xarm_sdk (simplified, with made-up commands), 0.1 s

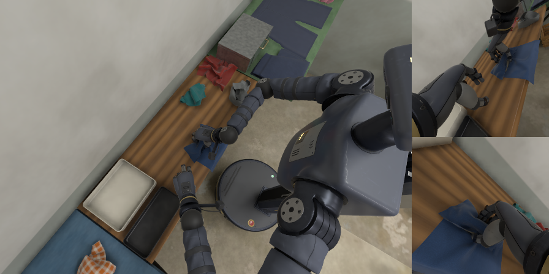R 446 59 19, 0 0 -100, 100 5 0, 40, tips 15 20 125, 21 75 125, 4 73 126, -12 68 122, -28 70 109. L 403 244 93, 24 -24 -94, -66 67 -34, 39, tips 15 -20 125, 24 -74 126, 6 -74 125, -10 -40 66, -21 -40 59. Base. Camera 311 347 876, 14 -35 -92, -85 -52 7
right.set_servo_cartesian([446.3, 58.9, 18.8, 179.9, -0.1, 92.7])
right.set_gripper_position(351)
right.move_thumb(15.4, 19.6, 124.6)
right.move_index(20.6, 75.0, 125.4)
right.move_middle(4.5, 73.3, 125.6)
right.move_ring(-12.2, 68.2, 121.6)
right.move_little(-27.8, 69.7, 109.2)
left.set_servo_cartesian([403.2, 244.5, 92.7, -160.0, 0.1, -135.2])
left.set_gripper_position(346)
left.move_thumb(14.7, -20.0, 124.8)
left.move_index(23.7, -73.8, 125.7)
left.move_middle(6.2, -74.3, 125.3)
left.move_ring(-9.9, -40.4, 65.6)
left.move_little(-21.1, -39.6, 59.4)
base.move(0.0, 0.0, 0.0)

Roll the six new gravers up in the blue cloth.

right.set_servo_cartesian([438.4, 59.0, 18.0, 179.9, -0.1, 89.8])
right.set_gripper_position(335)
right.move_thumb(15.4, 20.9, 124.1)
right.move_index(20.6, 73.9, 125.4)
right.move_middle(4.4, 73.4, 125.6)
right.move_ring(-12.2, 68.6, 121.6)
right.move_little(-27.6, 70.4, 109.1)
left.move_thumb(14.9, -20.6, 124.8)
left.move_index(23.7, -73.0, 125.7)
left.move_middle(6.2, -73.5, 125.3)
left.move_ring(-10.0, -40.9, 65.0)
left.move_little(-21.6, -39.7, 58.9)
base.move(0.1, 0.0, 0.0)
